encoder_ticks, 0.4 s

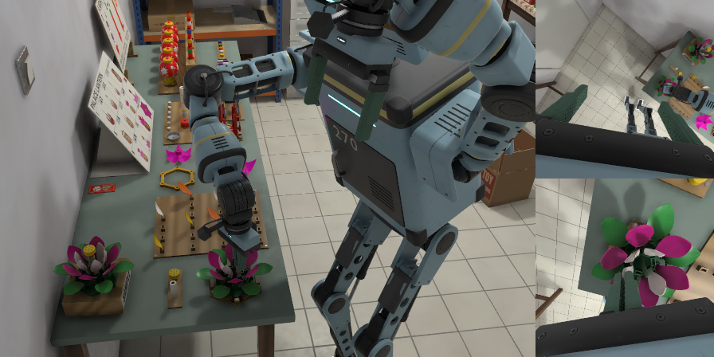R joints 109 13 -116 96 -91 63 -104, 429 -26 93, -1 2 -100, 12 -99 -2, 4. L joints -6 147 60 62 127 -113 25, 445 318 688, 21 0 -98, 0 -100 0, 110. Torso joints 470. Base. Camera 898 867 1084, -42 -69 -59, -85 52 0
3289,2197,728,3144,1013,2768,865,4,1977,3721,2726,2753,3497,766,2327,110,470,0,0,2048

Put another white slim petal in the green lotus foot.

3283,2195,725,3139,1008,2764,865,17,1977,3721,2726,2753,3497,766,2327,110,470,0,0,2048
